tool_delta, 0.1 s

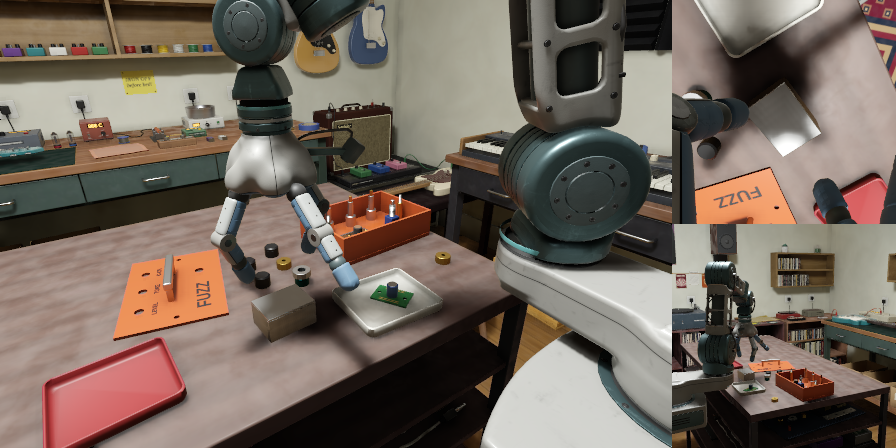R -80 235 435, 0 100 0, -71 0 -71, 78, tips 0 -49 157, 124 0 138, 0 48 158, -124 0 138. Base. Camera 1222, -1 41 91, 100 3 0

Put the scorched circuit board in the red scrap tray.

R500500496500500500501t500501501i500500500m500500500r501500501
